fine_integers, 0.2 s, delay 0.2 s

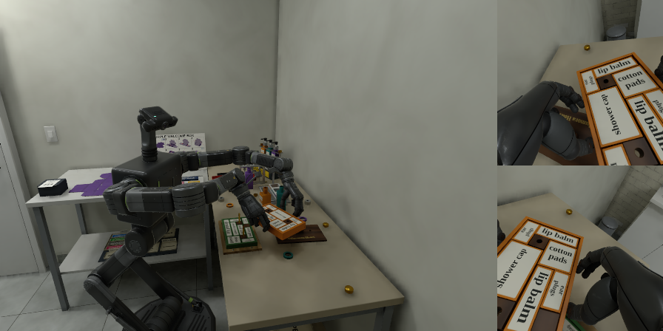R 515 -7 128, 19 24 -95, 70 -71 -4, 50, tips 14 14 124, 24 79 125, 6 79 125, -10 40 66, -22 39 60. L 612 119 129, -19 -24 -95, -87 50 5, 50, tips 14 -14 124, 24 -79 125, 6 -79 125, -10 -40 66, -21 -39 60. Base. Camera 721 -977 719, -24 92 -32, 97 26 0
51515,-676,12773,-27411,-11199,-3993,5009,1429,1422,12402,2367,7936,12524,612,7926,12540,-1007,3994,6622,-2161,3885,5975,61185,11879,12905,14300,-24549,1655,5013,1446,-1398,12386,2362,-7921,12530,618,-7903,12528,-955,-3999,6601,-2108,-3889,5958,0,0,0

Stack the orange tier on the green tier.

51858,-242,13048,-27321,-11151,-4225,4804,2739,1591,12394,2586,7834,12493,610,7882,12550,-1011,3999,6660,-2143,3892,5970,60593,10977,12969,14087,-24502,1688,5108,2444,-1198,12486,2589,-7710,12530,620,-7891,12528,-956,-4002,6529,-2085,-3890,5960,-834,445,-115
